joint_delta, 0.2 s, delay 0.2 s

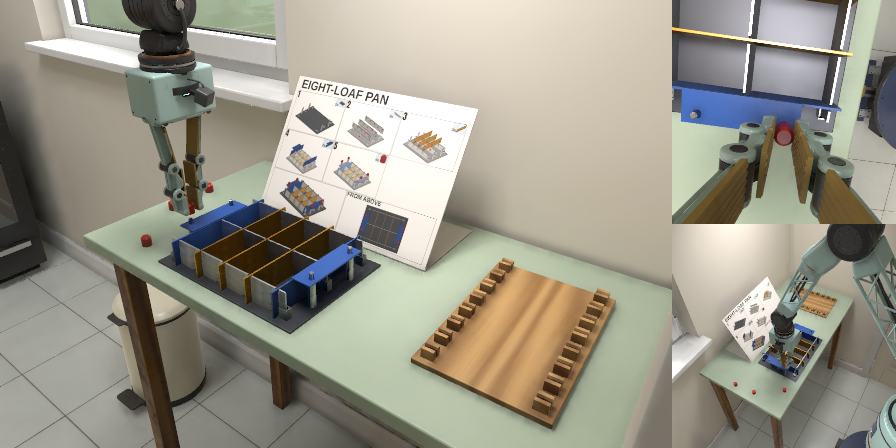R joints 1 33 124 1 24 89, 644 -9 109, 0 0 -100, -100 0 0, 19. Torso joints 150. Base. Camera 105 -791 542, 69 55 -47, 62 -78 -1

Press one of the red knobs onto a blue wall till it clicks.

R501509503501488498482 B500500500
